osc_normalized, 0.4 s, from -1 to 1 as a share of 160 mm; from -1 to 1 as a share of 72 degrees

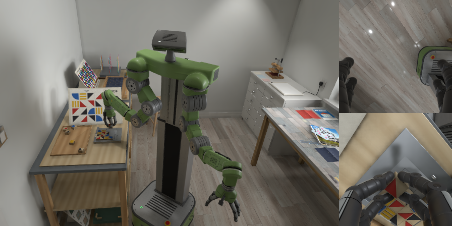R 71 -482 78, 0 0 -100, 10 99 0, 4, tips 19 -9 146, 18 11 146, -18 12 146, -18 -9 146. L 346 532 141, 0 0 -100, 0 -100 0, 126, tips 18 74 147, 18 -74 147, -18 -74 147, -18 74 147. Base. Camera 1140 672 1094, -74 -44 -50, -53 84 5

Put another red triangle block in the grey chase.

[0.000, -0.004, -0.152, 0.000, 0.000, 0.000, 1.00, 0.000, 0.000, 0.000, 0.000, 0.000, 0.000, 0.000, 0.000, 0.000, 0.000, 0.000, 0.000, 0.000, 0.000, 0.000, 0.000, 0.000, 0.000, -1.00, 0.000, 0.000, 0.000, 0.000, 0.000, 0.000, 0.000, 0.000, 0.000, 0.000, 0.000, 0.000, 0.000, 0.000, 0.000]
